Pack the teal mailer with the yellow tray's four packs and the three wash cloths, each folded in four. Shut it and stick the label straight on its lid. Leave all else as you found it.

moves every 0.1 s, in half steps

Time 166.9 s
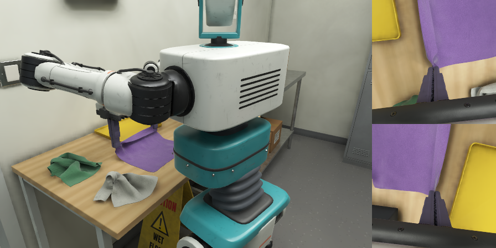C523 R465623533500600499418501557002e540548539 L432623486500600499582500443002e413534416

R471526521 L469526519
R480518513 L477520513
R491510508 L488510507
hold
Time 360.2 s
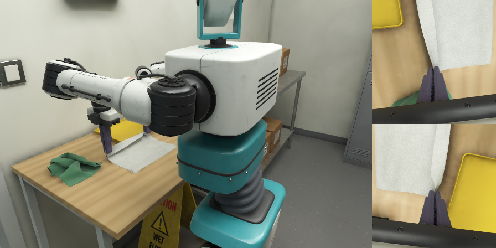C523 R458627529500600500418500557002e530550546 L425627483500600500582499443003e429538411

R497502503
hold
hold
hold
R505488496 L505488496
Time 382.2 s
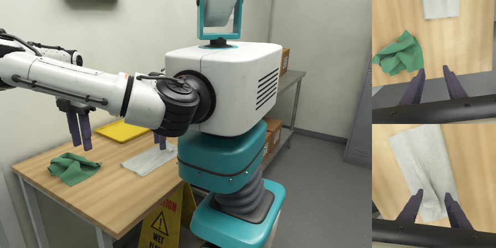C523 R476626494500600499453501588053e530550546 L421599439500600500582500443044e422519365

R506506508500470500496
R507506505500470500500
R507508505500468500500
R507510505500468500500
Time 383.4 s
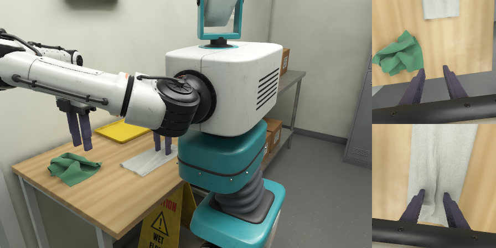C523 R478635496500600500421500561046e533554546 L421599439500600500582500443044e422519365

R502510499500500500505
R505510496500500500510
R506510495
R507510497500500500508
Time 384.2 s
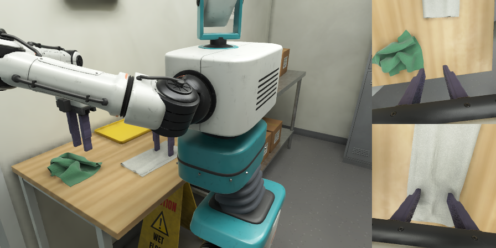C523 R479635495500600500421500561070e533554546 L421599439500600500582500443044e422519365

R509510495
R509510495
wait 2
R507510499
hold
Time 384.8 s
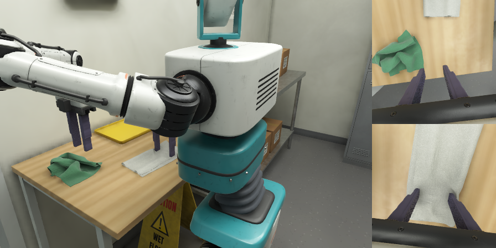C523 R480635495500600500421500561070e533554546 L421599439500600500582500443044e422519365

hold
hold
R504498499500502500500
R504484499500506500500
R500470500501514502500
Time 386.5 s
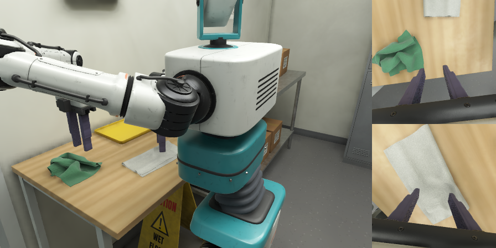C523 R477626491500600500479500598071e529552545 L421599439500600500582500443044e422519365

R493496495500534500500e493498498
R494496492500534500500e489494496
R494496492500532500500
R495496494500532500500
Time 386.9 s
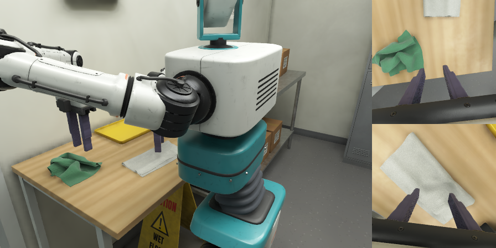C523 R476625489500600500508500600071e527551544 L421599439500600500582500443044e422519365

R495496494500534500500
R492496493500534500500
R492496493500532500500
R495498494500532500500
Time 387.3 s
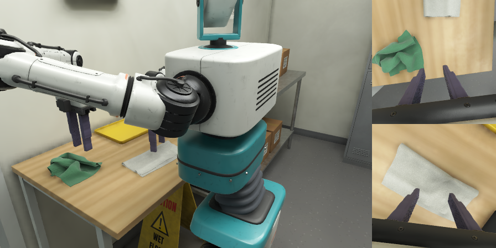C523 R474624488500600501533500594071e525552543 L421599439500600500582500443044e422519365

R495498494500532500500
R495496494498534501500
R495496494498532501500
R496496495500526500500
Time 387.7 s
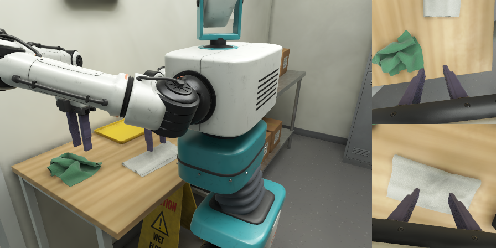C523 R473623487500600500556500583071e524553542 L421599439500600500582500443044e422519365

R496498495500518500500
hold
R498500501500502500500
hold
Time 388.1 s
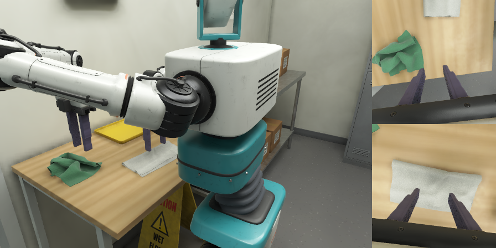C523 R473623486500600500562500578071e523553542 L421599439500600500582500443044e422519365

R500500500
R500502500
R500510500
R502520499500502500500
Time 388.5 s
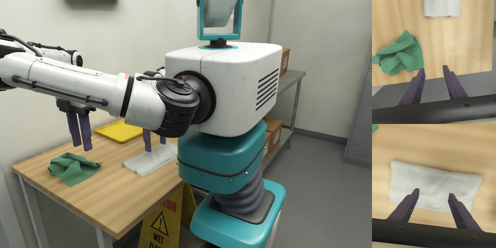C523 R473624486500600500563500578071e523554542 L421599439500600500582500443044e422519365

R502530499
R500538500500502500500e500512497
R500536500
R500530500
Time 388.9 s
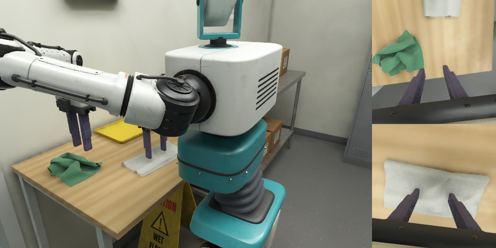C523 R473631486500600500564500577071e523556541 L421599439500600500582500443044e422519365

R500526500
R500522500
R500516500
R500514500500500500497
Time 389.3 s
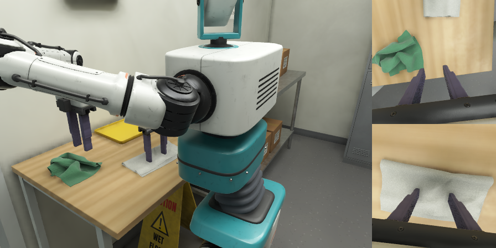C523 R473635486500600500564500577071e523559541 L421599439500600500582500443044e422519365

hold
hold
R500514500500500500509
hold
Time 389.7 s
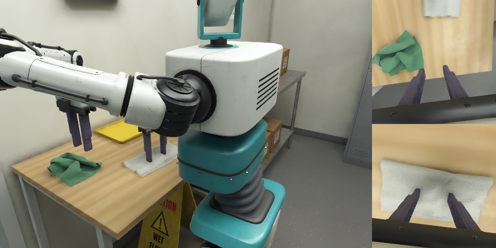C523 R473635486500600500563500577068e523559541 L421599439500600500582500443044e422519365

R501514502
hold
hold
R501514502499500498495
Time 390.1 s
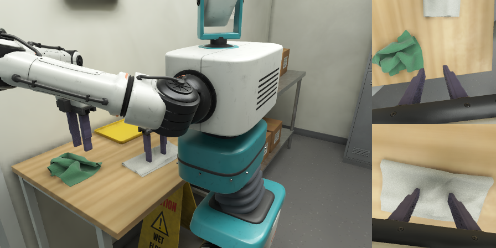C523 R473635486500600500563500577070e523559541 L421599439500600500582500443044e422519365

hold
hold
hold
hold
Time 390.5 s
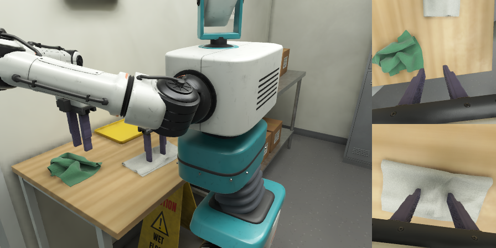C523 R472635486500600500563500577065e523559541 L421599439500600500582500443044e422519365

hold
R501514502500500500494
hold
hold
hold
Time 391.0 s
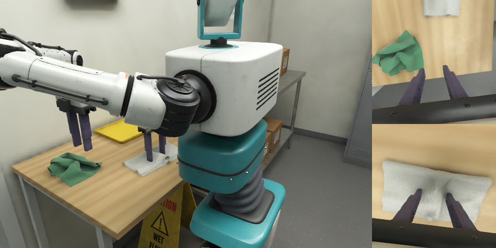C523 R472635486500600500564500577060e523559541 L421599439500600500582500443044e422519365

R503514500500500500495
hold
hold
hold
R504514502499500498494
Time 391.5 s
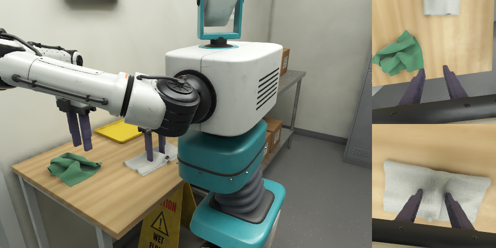C523 R472635486499600500563500577055e523559541 L421599439500600500582500443044e422519365

hold
hold
hold
R503514500500500500495
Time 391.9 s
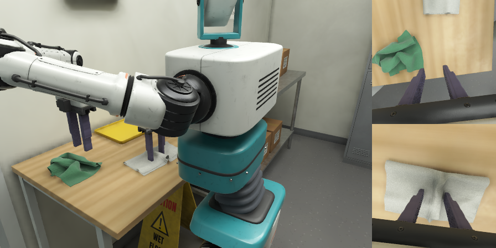C523 R472635486500600500564500577045e523559541 L421599439500600500582500443044e422519365

hold
hold
hold
R503514500499500498495
hold
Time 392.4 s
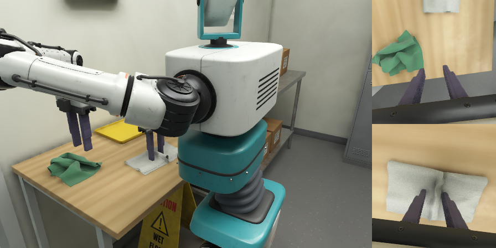C523 R472635486500600500564500577040e523559541 L421599439500600500582500443044e422519365

hold
hold
R503514500500500500494
hold
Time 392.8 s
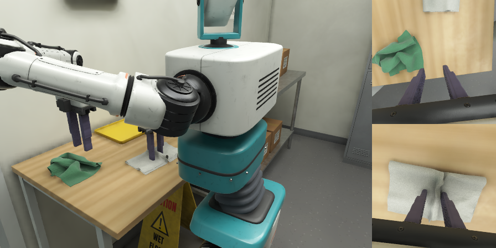C523 R472635486500600500564500577035e523559541 L421599439500600500582500443044e422519365

hold
hold
R503514500499500498495
hold
hold
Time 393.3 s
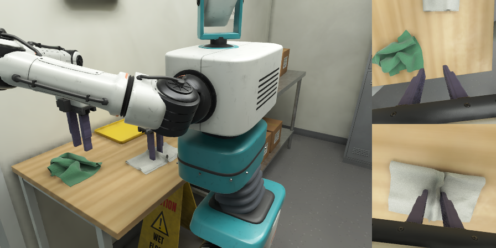C523 R472635486500600500564500577030e523559541 L421599439500600500582500443044e422519365

hold
R503514500500500500494
hold
hold
hold
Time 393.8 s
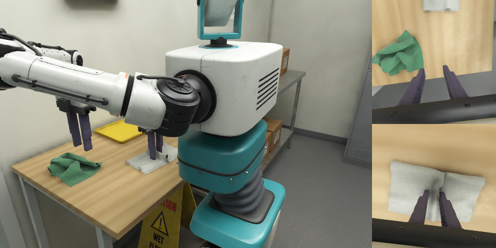C523 R472635486499600500563500577025e523559541 L421599439500600500582500443044e422519365

R503514500499500498494
hold
hold
hold
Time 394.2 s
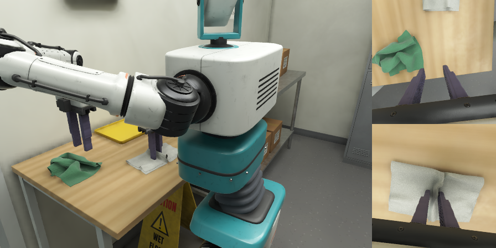C523 R472635486500600500563500577020e523559541 L421599439500600500582500443044e422519365

R503514500500500500494
hold
hold
hold
R503514500499500498495
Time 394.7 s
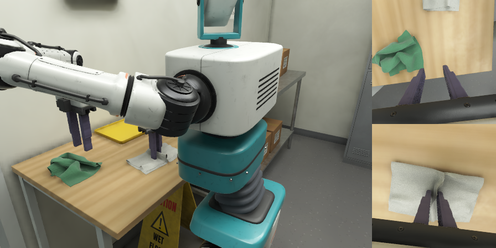C523 R472635486499600500563500577015e523559541 L421599439500600500582500443044e422519365

hold
hold
hold
R503514500500500500496
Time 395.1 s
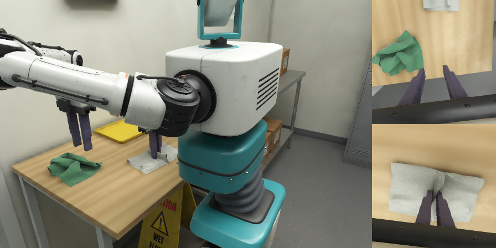C523 R472635486500600500563500577011e523559541 L421599439500600500582500443044e422519365

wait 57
R503512500
R503508500
R503502500
R503496500500500497495
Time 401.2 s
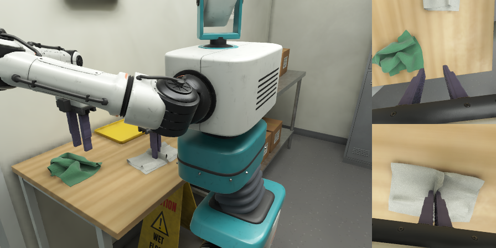C523 R473635486500600500563500577004e523559541 L421599439500600500582500443044e422519365

R501490502
R500486500
R500484500
R500486500
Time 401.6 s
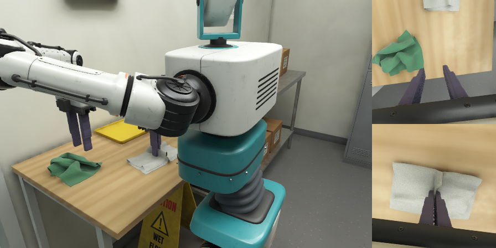C523 R473632486500600500563500577003e523558541 L421599439500600500582500443044e422519365

R500488500
R500492500
hold
R500500500
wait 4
R500500500
hold
hold
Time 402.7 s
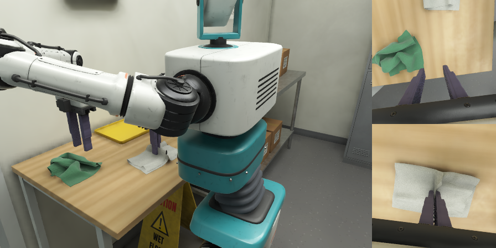C523 R473630486501600500563500577003e523557541 L421599439500600500582500443044e422519365

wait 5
R500498500
R500494500
R500488500
R500486500
